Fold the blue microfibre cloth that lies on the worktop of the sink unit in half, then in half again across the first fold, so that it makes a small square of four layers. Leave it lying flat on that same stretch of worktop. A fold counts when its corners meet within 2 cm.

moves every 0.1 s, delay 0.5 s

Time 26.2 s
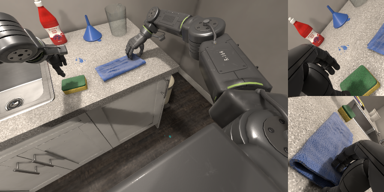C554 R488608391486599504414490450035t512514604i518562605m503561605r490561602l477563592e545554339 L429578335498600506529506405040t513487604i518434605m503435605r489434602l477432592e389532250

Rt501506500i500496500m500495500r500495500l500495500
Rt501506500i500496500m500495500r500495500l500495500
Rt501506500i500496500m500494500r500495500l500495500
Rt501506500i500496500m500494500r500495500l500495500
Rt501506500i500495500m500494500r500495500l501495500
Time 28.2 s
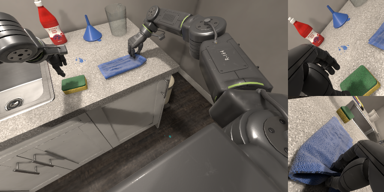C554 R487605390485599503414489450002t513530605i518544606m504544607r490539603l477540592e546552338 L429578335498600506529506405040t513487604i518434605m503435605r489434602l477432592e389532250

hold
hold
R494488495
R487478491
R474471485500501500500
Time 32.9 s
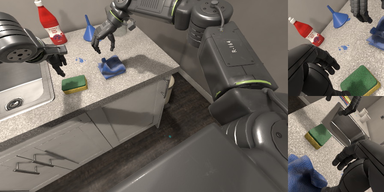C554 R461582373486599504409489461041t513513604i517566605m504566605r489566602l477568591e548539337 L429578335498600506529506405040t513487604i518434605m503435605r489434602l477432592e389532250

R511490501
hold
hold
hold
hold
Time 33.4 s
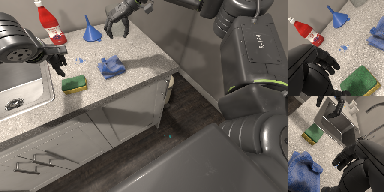C554 R475570376486599506404488474041t513513604i517566605m504566605r489566602l477568591e560534334 L429578335498600506529506405040t513487604i518434605m503435605r489434602l477432592e389532250

R489506497500497500500
R477513495500493500500
R462523492500488499500
R451530490500485499500e447513509
R446536488500483500500
R447541488500483500500
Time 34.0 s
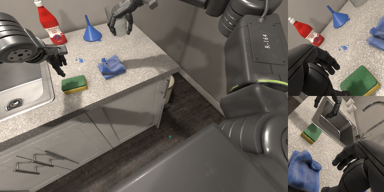C554 R477568377487599506404488475041t513513604i517566605m504566605r489566602l477568591e560534334 L429578335498600506529506405040t513487604i518434605m503435605r489434602l477432592e389532250

R458547490500487501500
R472551493
R485550495
R495544497e489521500
R499535498
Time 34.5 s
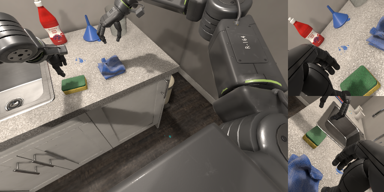C554 R461578374487599503409489459041t513513604i517566605m504566605r489566602l477568591e542540337 L429578335498600506529506405040t513487604i518434605m503435605r489434602l477432592e389532250

R500525498
R496515496
R492507494
R488502492
R486500490
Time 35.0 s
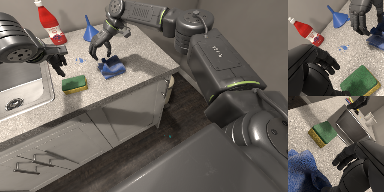C554 R452597372486599501413488451041t513513604i517566605m504566605r489566602l477568591e533550338 L429578335498600506529506405040t513487604i518434605m503435605r489434602l477432592e389532250

R485500489
R484500489
R485500490
R485499490
R485499490
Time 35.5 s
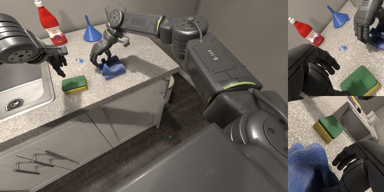C554 R449603371486599502413488451041t513513604i517566605m504566605r489566602l477568591e531552337 L429578335498600506529506405040t513487604i518434605m503435605r489434602l477432592e389532250

R485498490
R486490490
R489478492
R496461496e495477498
R505449500e501471499
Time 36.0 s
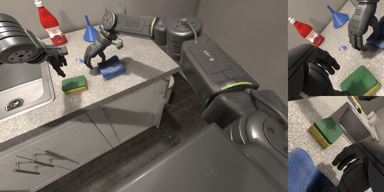C554 R443603367486599502413489451041t513513604i517566605m504566605r489566602l477568591e527552337 L429578335498600506529506405040t513487604i518434605m503435605r489434602l477432592e389532250

R521446505500503500500e519469501
R536449510500507500500
R550457514500510500500
R558465517500511500500
R561470517500512500500
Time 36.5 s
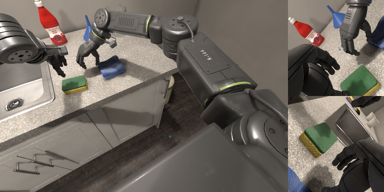C554 R438596365486599502413489451041t513513604i517566605m504566605r489566602l477568591e525547336 L429578335498600506529506405040t513487604i518434605m503435605r489434602l477432592e389532250

R560473516500512500500e552487496
R555476514500511500500e544488495
R548479512500509499500e536490493
R539484510499507499500e527495494
R530487508499506499500e519496495
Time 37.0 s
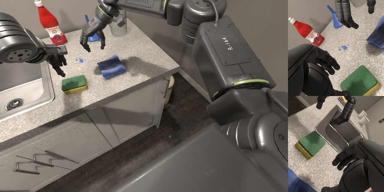C554 R454578370486599504409489460041t513513604i517566605m504566605r489566602l477568591e543538337 L429578335498600506529506405040t513487604i518434605m503435605r489434602l477432592e389532250

R519492505
R509495502500502500500
R503498499
hold
hold
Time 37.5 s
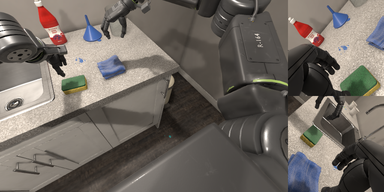C554 R474569376487599505404489473041t513513604i517566605m504566605r489566602l477568591e558534335 L429578335498600506529506405040t513487604i518434605m503435605r489434602l477432592e389532250

hold
R493507492500497498500
R485516484501493496500
R474527473501488494500
R467534466501484492500
R464541463501482491500e464509507
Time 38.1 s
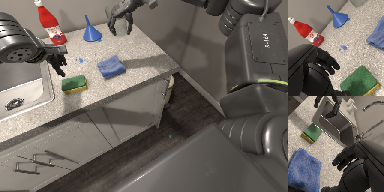C554 R477568377487599506404489475041t513513604i517566605m504566605r489566602l477568591e560533334 L429578335498600506529506405040t513487604i518434605m503435605r489434602l477432592e389532250

R465545463501483491500e462509506
R472549470501488494500e470513505
R480550478501493497500
R489547487
R495541493
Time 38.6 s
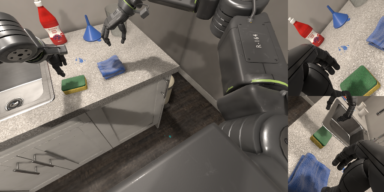C554 R468578368494600505408497461041t513513604i517566605m504566605r489566602l477568591e553536336 L429578335498600506529506405040t513487604i518434605m503435605r489434602l477432592e389532250

R499531497
R500522498
R501513499
R501504499
R501494499
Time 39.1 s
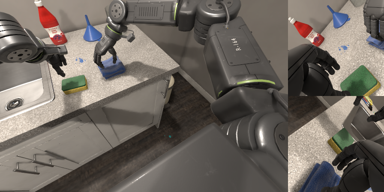C554 R460597360499600505413502451041t513513604i517566605m504566605r489566602l477568591e545542338 L429578335498600506529506405040t513487604i518434605m503435605r489434602l477432592e389532250

R501483499e499490499
R502468500
R505455503500501500500
R512448511500505502500
R521445519499510505500
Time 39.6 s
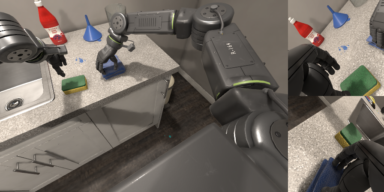C554 R460602360499600506413502451041t513513604i517566605m504566605r489566602l477568591e545545338 L429578335498600506529506405040t513487604i518434605m503435605r489434602l477432592e389532250

R528449527499513507500e525484495
R533453530499514508500
R532460530499514507500
R529466526499512506500
R523473521499510505500
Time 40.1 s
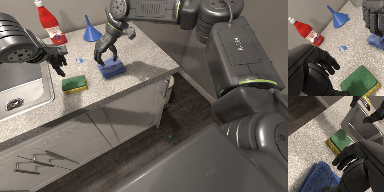C554 R463587363497600506411500455041t513513604i517566605m504566605r489566602l477568591e549538337 L429578335498600506529506405040t513487604i518434605m503435605r489434602l477432592e389532250

R518479516500508504500
R511486510
hold
hold
hold
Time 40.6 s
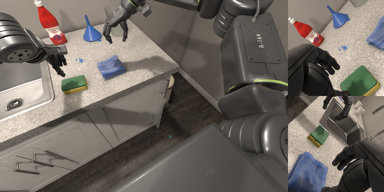C554 R474571374489599505405491471041t513513604i517566605m504566605r489566602l477568591e558534335 L429578335498600506529506405040t513487604i518434605m503435605r489434602l477432592e389532250

hold
hold
hold
hold
hold
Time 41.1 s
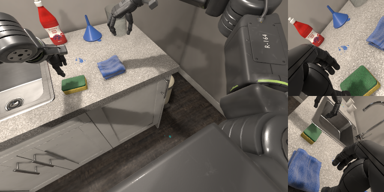C554 R477568377487599506404489475041t513513604i517566605m504566605r489566602l477568591e560534334 L429578335498600506529506405040t513487604i518434605m503435605r489434602l477432592e389532250

hold
hold
hold
hold
hold
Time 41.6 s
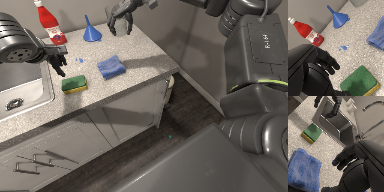C554 R477568377487599506404489475041t513513604i517566605m504566605r489566602l477568591e560534334 L429578335498600506529506405040t513487604i518434605m503435605r489434602l477432592e389532250

hold
hold
hold
hold
hold
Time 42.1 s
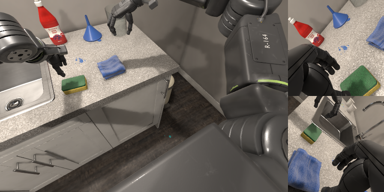C554 R477568377487599506404489475041t513513604i517566605m504566605r489566602l477568591e560534334 L429578335498600506529506405040t513487604i518434605m503435605r489434602l477432592e389532250

done
